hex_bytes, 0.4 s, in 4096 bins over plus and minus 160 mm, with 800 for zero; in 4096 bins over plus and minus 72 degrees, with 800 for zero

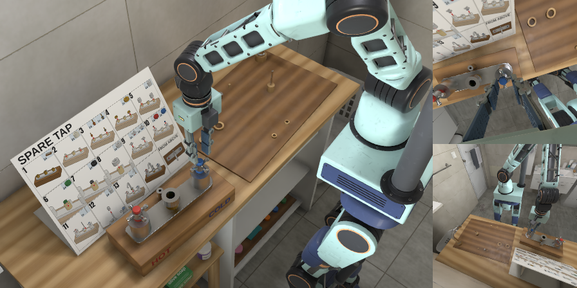R -48 931 764, 0 100 0, 71 0 70, 31. Base. Camera 1126, -1 76 65, 100 1 0

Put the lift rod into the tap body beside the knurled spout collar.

953C1B7A17FB7FE7FFD98800800800
